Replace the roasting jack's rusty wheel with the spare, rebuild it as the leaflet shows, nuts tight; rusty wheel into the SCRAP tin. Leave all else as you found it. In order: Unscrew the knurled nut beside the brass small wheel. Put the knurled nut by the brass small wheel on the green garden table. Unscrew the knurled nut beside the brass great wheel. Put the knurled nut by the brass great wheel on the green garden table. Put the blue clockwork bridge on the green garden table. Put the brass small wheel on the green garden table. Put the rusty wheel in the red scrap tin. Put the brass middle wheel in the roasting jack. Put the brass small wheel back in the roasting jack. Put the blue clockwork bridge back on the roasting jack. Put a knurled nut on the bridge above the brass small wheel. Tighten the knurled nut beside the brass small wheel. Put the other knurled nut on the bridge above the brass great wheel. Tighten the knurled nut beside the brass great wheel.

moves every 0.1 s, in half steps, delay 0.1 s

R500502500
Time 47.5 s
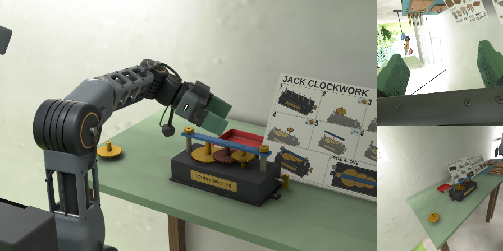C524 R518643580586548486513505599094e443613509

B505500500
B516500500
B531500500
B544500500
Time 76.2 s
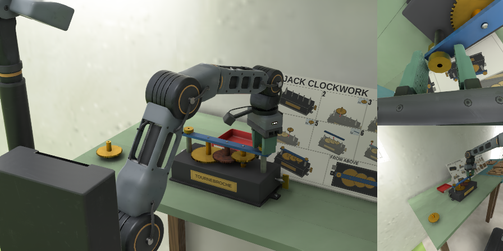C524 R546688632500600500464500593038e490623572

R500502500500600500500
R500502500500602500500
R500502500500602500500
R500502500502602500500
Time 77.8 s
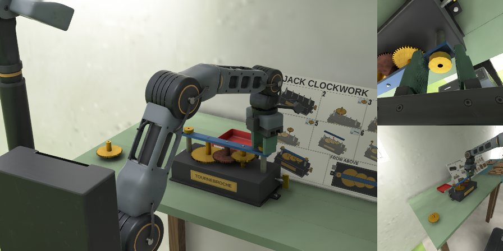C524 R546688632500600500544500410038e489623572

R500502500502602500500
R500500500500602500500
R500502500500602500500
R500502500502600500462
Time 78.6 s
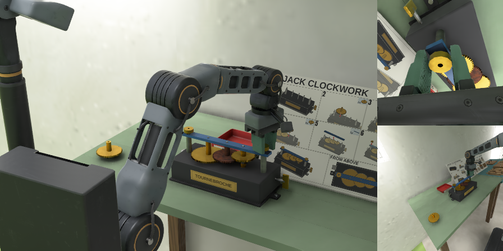C524 R546688632499600500419499442027e490623572

hold
hold
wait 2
R502502500500454498500
R502502500500408498500
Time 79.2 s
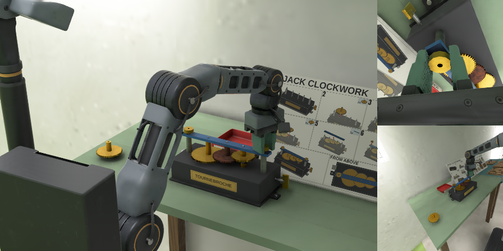C524 R546688632499600500417499444026e490623572

R502502500500392498500
R502502500500392498500
R502502500500392498500
R502502500500392498500
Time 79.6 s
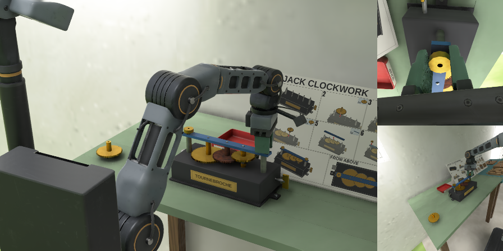C524 R546688632499600500477500403026e490623572

R502502500500390498500
R502502500500390498500
R501502502500392498500
R501502502500392498500
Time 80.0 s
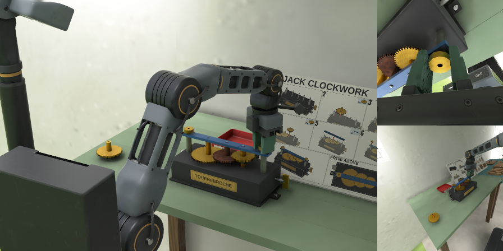C524 R546688632499600500556500417026e490623572

R501502502500390498500
R501502502500390498500
R501502502500392498500
R501502502500392498500
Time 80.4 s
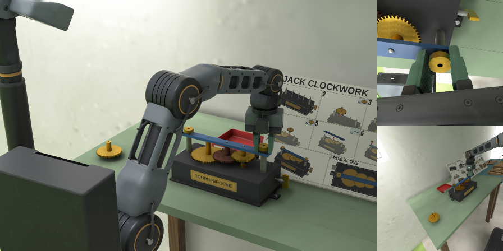C524 R546688632499600499599501485026e490623572

R501500502500390498500
R501500502500390498500
R501498502502392499500
R500498500500392498500
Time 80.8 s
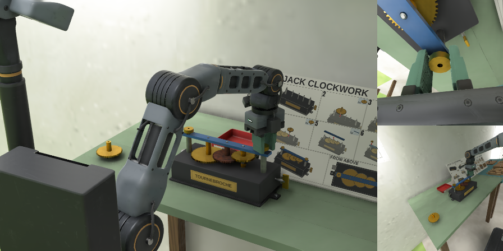C524 R546688632500600499578501562026e490623572

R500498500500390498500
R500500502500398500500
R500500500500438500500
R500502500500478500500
